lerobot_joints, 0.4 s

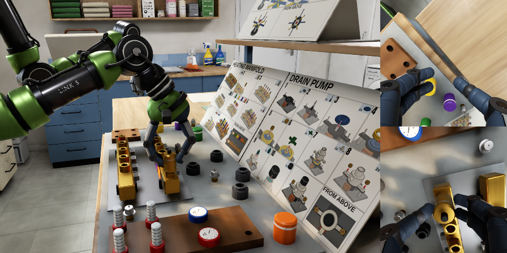R joints -15 1 111 -15 -75 -158, 509 -131 110, -1 0 -100, -99 13 1, 27, tips 0 -22 146, 12 22 147, -12 22 147. L joints 25 10 108 -12 -80 -163, 514 449 160, 0 0 -100, 72 70 -1, 28, tips 0 23 145, 12 -22 146, -12 -22 146. Torso joints 736. Base. Camera 404 -755 377, 23 93 -30, 97 -25 -2
{"right_j1.pos": -15.4, "right_j2.pos": 0.5, "right_j3.pos": 111.3, "right_j4.pos": -14.9, "right_j5.pos": -75.2, "right_j6.pos": -158.2, "right_grip.pos": 22, "right_thumb_x.pos": 0.0, "right_thumb_y.pos": -22.2, "right_thumb_z.pos": 145.8, "right_index_x.pos": 11.5, "right_index_y.pos": 22.5, "right_index_z.pos": 146.6, "right_middle_x.pos": -11.5, "right_middle_y.pos": 22.2, "right_middle_z.pos": 147.0, "left_j1.pos": 25.2, "left_j2.pos": 10.0, "left_j3.pos": 108.5, "left_j4.pos": -12.0, "left_j5.pos": -80.4, "left_j6.pos": -163.2, "left_grip.pos": 22, "left_thumb_x.pos": 0.0, "left_thumb_y.pos": 22.9, "left_thumb_z.pos": 145.4, "left_index_x.pos": 11.5, "left_index_y.pos": -21.8, "left_index_z.pos": 146.4, "left_middle_x.pos": -11.5, "left_middle_y.pos": -21.8, "left_middle_z.pos": 146.4, "t1.pos": 735.5, "forward.pos": 0.0, "left.pos": 0.0, "turn_left.pos": 0.0}

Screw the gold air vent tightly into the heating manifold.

{"right_j1.pos": -18.6, "right_j2.pos": 2.4, "right_j3.pos": 109.2, "right_j4.pos": -28.2, "right_j5.pos": -82.8, "right_j6.pos": -136.9, "right_grip.pos": 5, "right_thumb_x.pos": 0.0, "right_thumb_y.pos": -4.1, "right_thumb_z.pos": 137.8, "right_index_x.pos": 11.5, "right_index_y.pos": 7.7, "right_index_z.pos": 142.1, "right_middle_x.pos": -11.5, "right_middle_y.pos": 6.4, "right_middle_z.pos": 141.4, "left_j1.pos": 25.2, "left_j2.pos": 10.0, "left_j3.pos": 108.5, "left_j4.pos": -12.0, "left_j5.pos": -80.4, "left_j6.pos": -163.2, "left_grip.pos": 22, "left_thumb_x.pos": 0.0, "left_thumb_y.pos": 23.1, "left_thumb_z.pos": 145.4, "left_index_x.pos": 11.5, "left_index_y.pos": -22.2, "left_index_z.pos": 146.5, "left_middle_x.pos": -11.5, "left_middle_y.pos": -22.2, "left_middle_z.pos": 146.5, "t1.pos": 735.5, "forward.pos": 0.2, "left.pos": 0.1, "turn_left.pos": 0.0}
